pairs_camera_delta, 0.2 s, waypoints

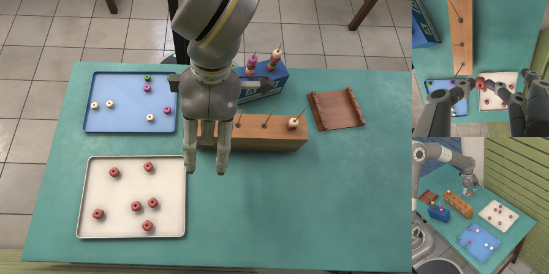R 4 -27 531, -2 42 91, -5 91 -42, 18, tips 0 -22 175, 30 94 177, 0 20 178, -30 95 176. Base. Camera 1512, 1 -37 -93

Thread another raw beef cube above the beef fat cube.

position x=+47 y=-16 z=-12 rotation rx=+0.5 ry=+0.0 rz=-0.4 grip=-15 thumb thumb_x=+0 thumb_y=+8 thumb_z=-3 index index_x=+0 index_y=+0 index_z=+0 middle middle_x=+0 middle_y=-11 middle_z=-4 ring ring_x=+0 ring_y=+0 ring_z=+0 | base forward=+0 left=+0 turn_left=+0.0
